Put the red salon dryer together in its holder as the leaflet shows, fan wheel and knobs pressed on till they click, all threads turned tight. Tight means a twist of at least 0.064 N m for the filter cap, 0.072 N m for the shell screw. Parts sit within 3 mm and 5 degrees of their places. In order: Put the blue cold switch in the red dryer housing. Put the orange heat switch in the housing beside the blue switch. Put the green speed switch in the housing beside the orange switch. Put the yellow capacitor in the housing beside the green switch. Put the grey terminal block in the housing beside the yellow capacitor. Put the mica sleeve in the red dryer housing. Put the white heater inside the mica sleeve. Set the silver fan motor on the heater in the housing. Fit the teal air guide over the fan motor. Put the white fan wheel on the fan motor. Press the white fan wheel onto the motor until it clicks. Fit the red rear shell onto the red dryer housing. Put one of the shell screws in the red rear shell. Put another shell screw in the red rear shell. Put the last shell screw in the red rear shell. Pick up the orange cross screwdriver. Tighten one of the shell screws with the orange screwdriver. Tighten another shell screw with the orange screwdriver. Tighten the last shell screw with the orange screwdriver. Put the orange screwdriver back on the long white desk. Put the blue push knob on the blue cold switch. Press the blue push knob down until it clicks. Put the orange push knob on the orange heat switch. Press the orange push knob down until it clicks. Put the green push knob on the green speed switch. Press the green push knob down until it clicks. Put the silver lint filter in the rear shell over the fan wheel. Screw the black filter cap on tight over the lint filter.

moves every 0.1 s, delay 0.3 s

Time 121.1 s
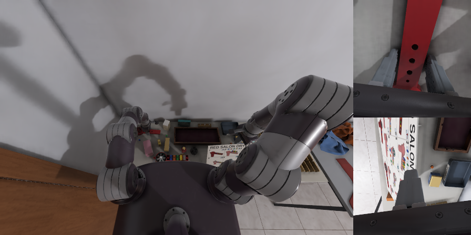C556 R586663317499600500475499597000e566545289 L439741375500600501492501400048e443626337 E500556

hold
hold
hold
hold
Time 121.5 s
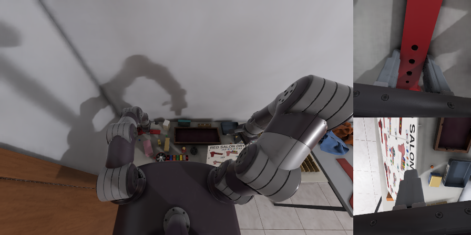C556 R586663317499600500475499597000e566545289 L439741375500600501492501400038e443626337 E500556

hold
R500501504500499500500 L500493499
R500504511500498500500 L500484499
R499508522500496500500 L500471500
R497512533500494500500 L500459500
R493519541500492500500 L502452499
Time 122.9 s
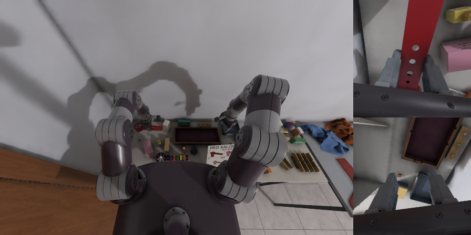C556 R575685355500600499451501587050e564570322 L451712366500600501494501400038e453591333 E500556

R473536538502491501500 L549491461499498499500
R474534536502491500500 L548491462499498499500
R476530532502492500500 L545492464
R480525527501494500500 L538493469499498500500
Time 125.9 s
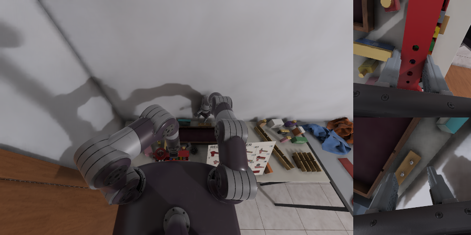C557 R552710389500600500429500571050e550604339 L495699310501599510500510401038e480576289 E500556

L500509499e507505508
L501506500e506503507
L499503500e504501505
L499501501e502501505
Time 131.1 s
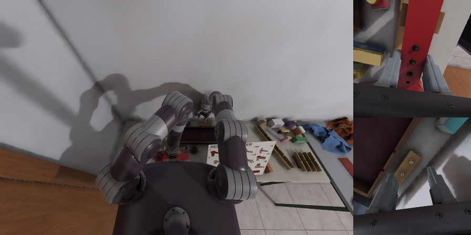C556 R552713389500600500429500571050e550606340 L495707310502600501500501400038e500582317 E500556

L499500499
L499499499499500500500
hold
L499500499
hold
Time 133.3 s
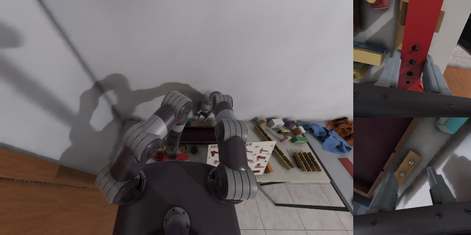C556 R552713389500600500429500571050e550606340 L495707310503600500499500400038e500582317 E500556

hold
hold
L499500499
L499498499
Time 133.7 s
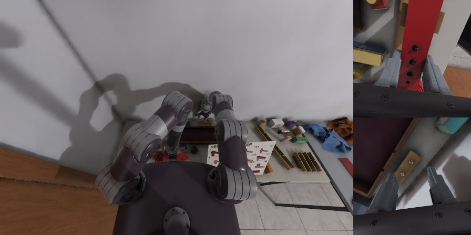C556 R552713389500600500429500571050e550606340 L495707310503600501499501400038e500582317 E500556

L500499499
L501500499
hold
hold
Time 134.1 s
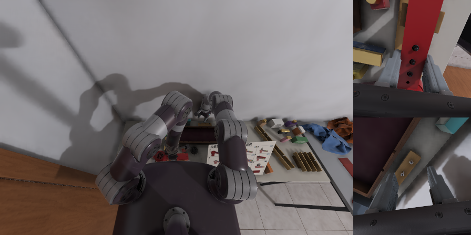C556 R552713389500600500429500571050e550606340 L495707309502600500499500400038e500582317 E500556

L499500500
L498500500
hold
L498500499
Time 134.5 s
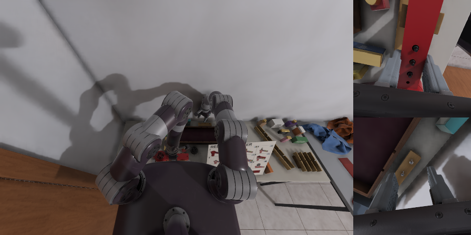C556 R552713389500600500429500571050e550606340 L495707310503600500499500400038e500582317 E500556

L498500499
L498500499
hold
hold
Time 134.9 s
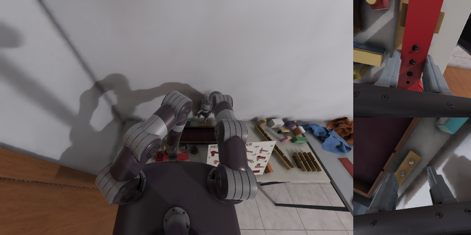C556 R552713389500600500429500571050e550606340 L495707310503600500499500400038e500582317 E500556

L499500498
hold
L500500498
hold
L501500499
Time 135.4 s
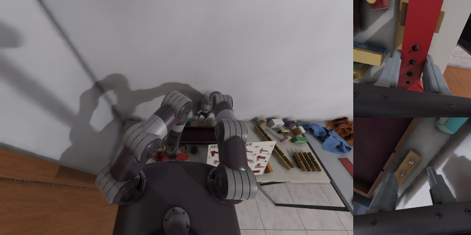C556 R552713389500600500429500571050e550606340 L495707309503600501500501400038e500582317 E500556

hold
hold
L500500500
L499500500
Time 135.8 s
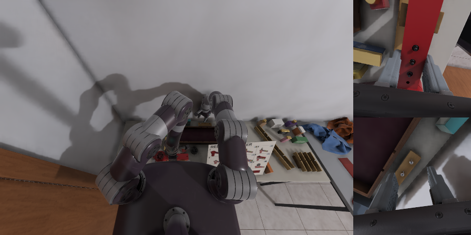C556 R552713389500600500429500571050e550606340 L495707309503600500500500400038e500582317 E500556

L498500499
L498501499
L498502499
hold
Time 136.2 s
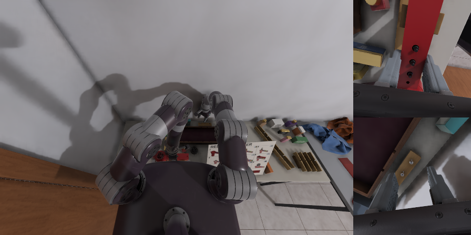C556 R552713389500600500429500571050e550606340 L495707310503600500499500400038e500582317 E500556

hold
L499500499
L499498499
L499499499
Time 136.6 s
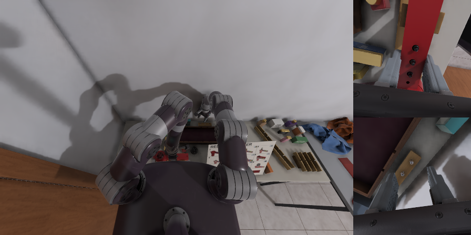C556 R552713389500600500429500571050e550606340 L495707310503600501499501400038e500582317 E500556

L499500499
L500500499
L500500499
L501500499
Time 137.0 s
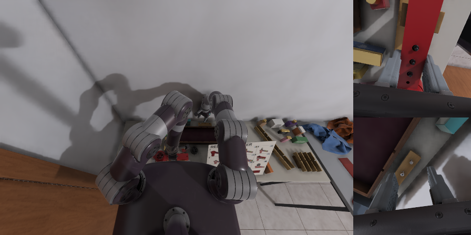C556 R552713389500600500429500571050e550606340 L495707310503600500500500400038e500582317 E500556

hold
hold
hold
hold
L498500499
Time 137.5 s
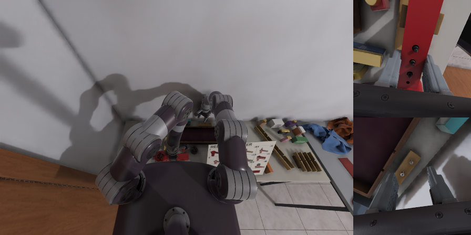C556 R552713389500600500429500571050e550606340 L495707310503600500500500400038e500582317 E500556

L497500499
L497500499
L497500499
hold
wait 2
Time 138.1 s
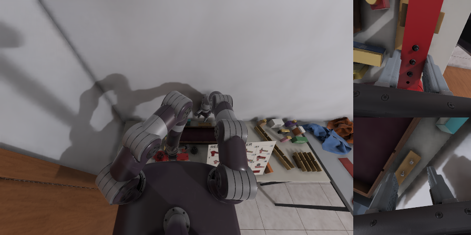C556 R552713389500600500429500571050e550606340 L495707310503600500499500400038e500582317 E500556

L500500499
hold
L501501499
L500502499
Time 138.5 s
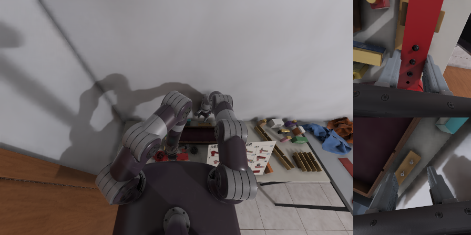C556 R552713389500600500429500571050e550606340 L495707310503600500500500400038e500582317 E500556

hold
hold
L499500499
L499499499
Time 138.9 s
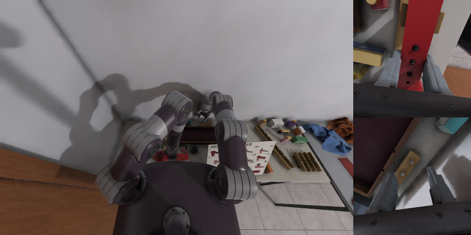C556 R552713389500600500429500571050e550606340 L495707310503600501499501400038e500582317 E500556

L500499499
L501500499
hold
hold
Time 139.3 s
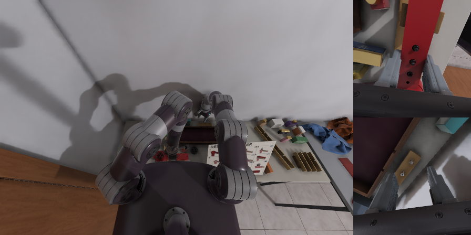C556 R552713389500600500429500571050e550606340 L495707310503600500500500400038e500582317 E500556

L499500500
L498500500
hold
L497500500
L497500499
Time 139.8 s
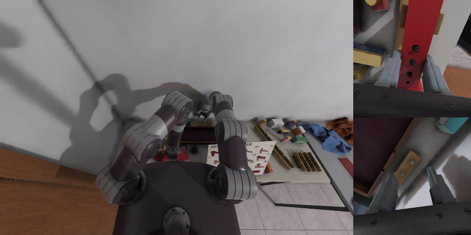C556 R552713389500600500429500571050e550606340 L495707310503600500499500400038e500582317 E500556

hold
hold
L499500498
hold
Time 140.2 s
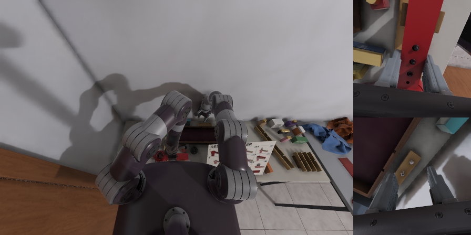C556 R552713389500600500429500571050e550606340 L495707310503600500499500400038e500582317 E500556

hold
L500500498
L501500498
L501500499
hold
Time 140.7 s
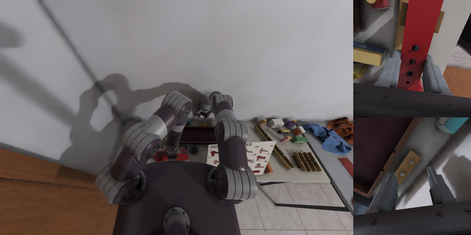C556 R552713389500600500429500571050e550606340 L495707309503600501500501400038e500582317 E500556

L500500500
hold
L499500500
L498500500
L498501499
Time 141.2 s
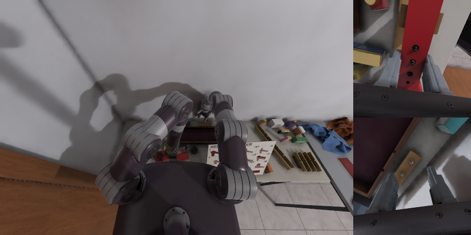C556 R552713389500600500429500571050e550606340 L495707309503600500500500400038e500582317 E500556

L498502499
hold
hold
R500506499500500500466 L499501498
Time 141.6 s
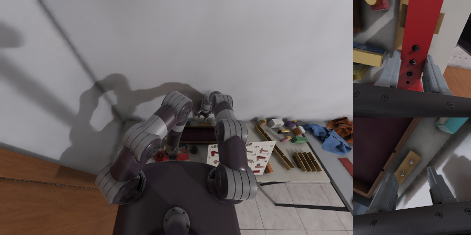C556 R552713389500600500429500571050e550606340 L495707310503600501499501400038e500582317 E500556

R500514498
R500526497501500500500 L499500498
R500533498 L498499498499500501510
R500532498 L498499498499500501507
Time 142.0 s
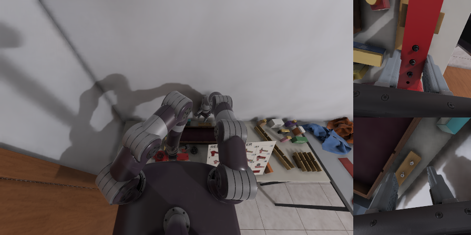C556 R552716389500600500429500571020e551609340 L495707310503600501499501400038e500582317 E500556

R500524499 L499500499500500500500
R500516499 L499502499
R499509499501500500484 L497504499
R499504499 L497504499
